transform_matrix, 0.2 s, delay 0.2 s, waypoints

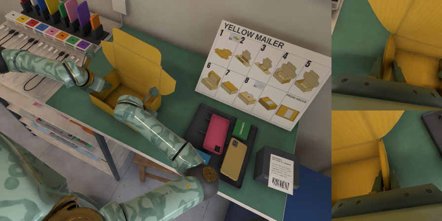R 547 -112 25, 56 -1 -83, 0 -100 1, 16. L 547 104 51, 58 -3 -82, -2 -100 3, 29. Base. Camera 171 -353 747, 49 23 -84, 52 -85 7
right matrix: 0.831 -0.002 0.556 0.547 0.003 -1.000 -0.008 -0.112 0.556 0.009 -0.831 0.025; gripper: 0.016
left matrix: 0.816 -0.017 0.577 0.547 0.003 -0.999 -0.033 0.104 0.578 0.029 -0.816 0.051; gripper: 0.029
base: 0.000 0.000 0.000

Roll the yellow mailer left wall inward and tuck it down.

right matrix: 0.817 -0.002 0.576 0.548 0.001 -1.000 -0.005 -0.111 0.576 0.004 -0.817 0.014; gripper: 0.015
left matrix: 0.816 -0.011 0.579 0.549 -0.070 -0.994 0.080 0.117 0.574 -0.106 -0.812 0.029; gripper: 0.016
base: 0.000 0.001 0.000
